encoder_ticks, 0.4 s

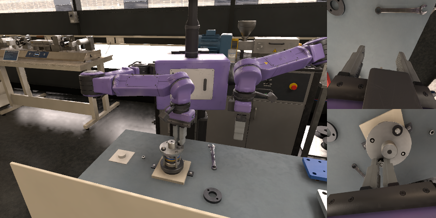R joints 98 33 91 115 -46 -112 -36, 403 -54 131, 1 0 -100, -43 -90 0, 12. L joints 131 50 63 123 -35 -98 -10, 397 156 171, 0 0 -100, -97 26 0, 70. Torso joints 725. Base. Camera 1064 -57 557, -91 -7 -41, -7 100 -2
3159,2425,3082,3357,1526,773,1643,12,3537,2612,2768,3451,1646,934,1940,70,725,0,0,2048

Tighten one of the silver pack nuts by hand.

3302,2413,2941,3357,1544,922,2314,0,3536,2614,2767,3452,1645,934,1939,70,725,0,0,2048
